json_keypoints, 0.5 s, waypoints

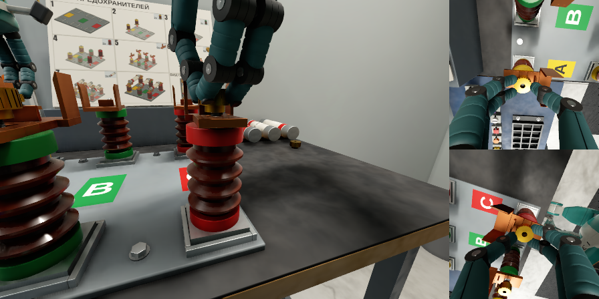R 326 -103 151, 2 0 -100, -98 -19 -2, 17, tips 0 -18 146, 12 18 147, -12 12 145. L 619 137 153, -1 0 -100, -99 14 1, 20, tips 0 18 146, 12 -19 147, -12 -19 146. Base. Camera 179 -42 142, 85 -44 -29, -46 -89 0
{"right": {"points": [323.3, -103.1, 270.9, 343.5, -99.9, 151.3, 307.6, -106.7, 150.6], "thumb": [0.0, -18.5, 145.5], "index": [11.5, 18.2, 147.4], "middle": [-11.5, 12.2, 145.1]}, "left": {"points": [621.1, 137.1, 273.2, 599.5, 140.2, 153.5, 639.4, 134.6, 152.9], "thumb": [0.0, 18.4, 146.0], "index": [11.5, -19.1, 146.8], "middle": [-11.5, -18.8, 146.2]}, "base": [0.0, 0.0, 0.000]}

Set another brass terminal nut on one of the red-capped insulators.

{"right": {"points": [323.7, -105.0, 271.4, 347.5, -109.9, 152.0, 305.3, -100.9, 151.0], "thumb": [0.0, -22.3, 145.9], "index": [11.5, 20.7, 147.7], "middle": [-11.5, 19.1, 146.2]}, "left": {"points": [621.3, 135.5, 274.5, 607.0, 115.5, 154.6, 633.2, 156.2, 154.5], "thumb": [0.0, 23.5, 145.9], "index": [11.5, -23.1, 146.8], "middle": [-11.5, -21.3, 146.1]}, "base": [0.1, 0.0, 0.000]}
